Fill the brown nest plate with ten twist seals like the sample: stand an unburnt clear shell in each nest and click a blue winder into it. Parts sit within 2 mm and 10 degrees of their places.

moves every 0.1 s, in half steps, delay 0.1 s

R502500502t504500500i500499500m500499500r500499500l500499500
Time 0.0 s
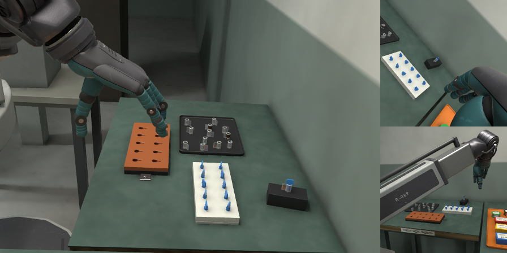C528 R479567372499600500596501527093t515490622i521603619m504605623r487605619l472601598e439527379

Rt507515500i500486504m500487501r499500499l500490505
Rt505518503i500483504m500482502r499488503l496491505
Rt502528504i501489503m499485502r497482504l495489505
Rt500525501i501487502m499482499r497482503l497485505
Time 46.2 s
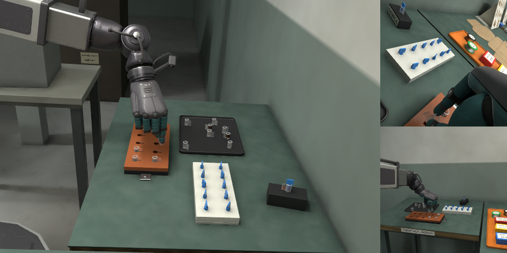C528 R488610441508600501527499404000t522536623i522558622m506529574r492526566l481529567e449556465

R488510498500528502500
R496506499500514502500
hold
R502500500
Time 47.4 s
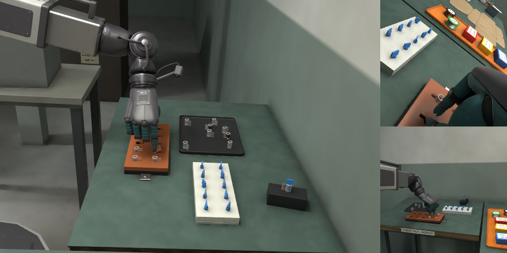C528 R485615440506600503505503400000t522536623i522558622m506529574r492526566l481529567e453559465

R506502499499500524500
R510504500499500526500
R508504500499500518500
hold
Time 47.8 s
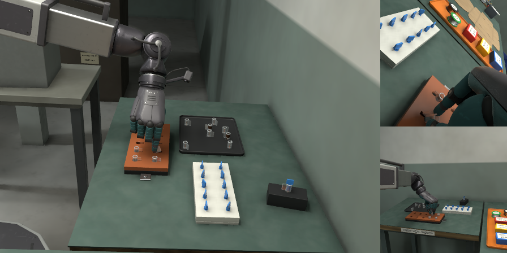C528 R486616440490599502504503400000t522536623i522558622m506529574r492526566l481529567e460559466

hold
R504502501501500506500
R508504500500500512500
R506502499500500510500
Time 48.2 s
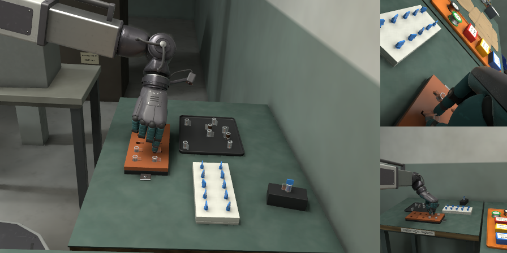C528 R486616440486599502504503400000t522536623i522558622m506529574r492526566l481529567e463559466

hold
hold
hold
Rt502494500i500503501
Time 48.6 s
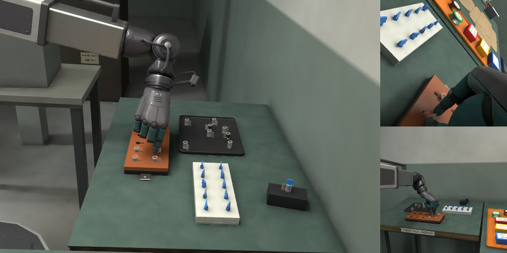C528 R486616440483598502504503400000t522536623i522558622m506529574r492526566l481529567e466560466

Rt503492500
Rt504492499
Rt501495500i500503501
Rt498500500i500503501
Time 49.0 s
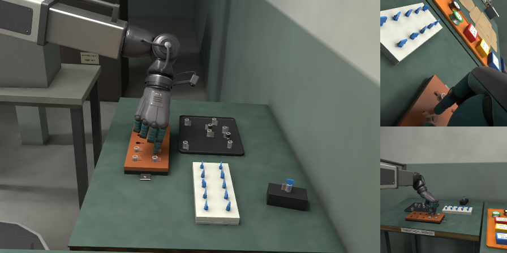C528 R487616440483598502504503400001t525529622i522561622m506529574r492526566l481529567e466560466

Rt497503500i499503500
Rt497504500
hold
hold
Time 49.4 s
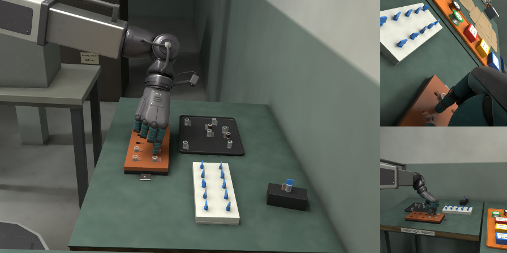C528 R487616440483598502504503400000t522531622i521564623m506529574r492526566l481529567e466560466

R502490500
R502480502
R506480511500502500500
R511486527500506500500
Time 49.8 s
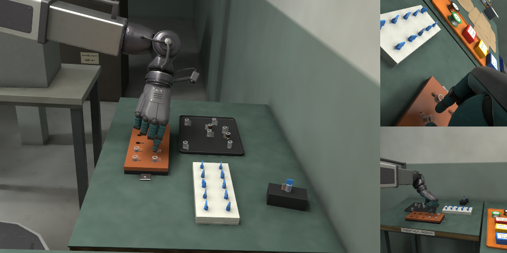C528 R487613441483598502504503400000t522532622i521564623m506529574r492526566l481529567e466558466

R520488553498510502500
R527490579498514502500
R534494596498518500500
R537498603498518500500
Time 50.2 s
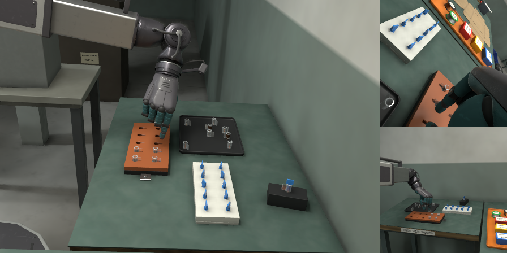C528 R491611454483598502495501400000t522532622i521564623m506529574r492526566l481529567e471556475

R539500605498520502500
R539504605500520502500
R536510597500518500500
R531516583500514500500
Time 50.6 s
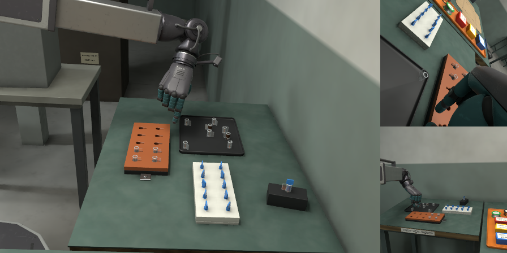C528 R499611476483599502481499402000t522532622i521564623m506529574r492526566l481529567e484557494

R521516557500510500500
R513514535502508500500
R507508516502504500500
hold
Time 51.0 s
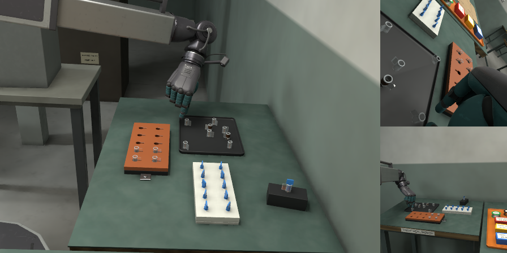C528 R503614487483599503474499403000t522532622i521564623m506529574r492526566l481529567e491560506

hold
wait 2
R509510496
R517520495500502500500
R515522495
